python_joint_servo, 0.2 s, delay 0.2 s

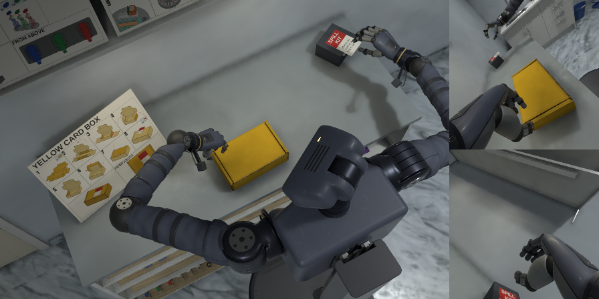R joints 2 60 -6 73 -10 39 71, 578 -478 1063, 73 37 -58, 53 22 82, 30, tips 15 24 124, 21 69 125, 4 69 125, -12 70 122, -28 72 110. L joints 81 48 -106 97 -68 40 129, 483 136 972, -2 0 -100, -9 100 0, 18, tips 15 -24 124, 15 -70 126, 6 -43 74, -10 -40 66, -22 -39 59. Torso joints 830. Base. Camera -202 301 2530, 40 -11 -91, -45 -89 -9
right.servo_j([0.034, 1.043, -0.111, 1.279, -0.182, 0.684, 1.236])
right.gripper.move(0.030)
right.move_thumb(0.015, 0.024, 0.124)
right.move_index(0.021, 0.069, 0.125)
right.move_middle(0.004, 0.069, 0.125)
right.move_ring(-0.012, 0.070, 0.122)
right.move_little(-0.028, 0.072, 0.110)
left.servo_j([1.410, 0.834, -1.858, 1.698, -1.195, 0.701, 2.249])
left.gripper.move(0.018)
left.move_thumb(0.015, -0.024, 0.124)
left.move_index(0.015, -0.070, 0.126)
left.move_middle(0.006, -0.043, 0.074)
left.move_ring(-0.010, -0.040, 0.066)
left.move_little(-0.022, -0.039, 0.059)
torso.move(0.830)
base.move(0.000, 0.000, 0.000)

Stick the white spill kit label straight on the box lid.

right.servo_j([0.452, 0.945, -0.262, 0.716, -0.269, 1.106, 1.215])
left.move_thumb(0.016, -0.024, 0.124)
left.move_index(0.015, -0.070, 0.125)
left.move_little(-0.021, -0.039, 0.059)
